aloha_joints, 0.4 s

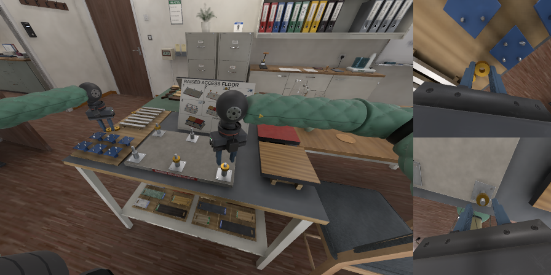R joints 93 29 -84 130 -84 94 -107, 507 30 86, 0 0 -100, 48 -88 0, 42. L joints 113 83 -114 97 92 -88 41, 669 701 24, 0 0 -100, -46 89 0, 30. Torso joints 520. Base. Camera 146 24 454, 78 17 -60, 21 -98 0
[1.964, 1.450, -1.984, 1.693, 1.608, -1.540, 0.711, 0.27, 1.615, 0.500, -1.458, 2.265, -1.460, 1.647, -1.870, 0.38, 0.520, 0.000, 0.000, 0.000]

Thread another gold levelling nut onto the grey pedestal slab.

[2.042, 1.409, -1.953, 1.762, 1.655, -1.634, 1.037, 0.19, 1.603, 0.502, -1.460, 2.270, -1.477, 1.649, -2.026, 0.38, 0.521, 0.000, 0.000, 0.000]
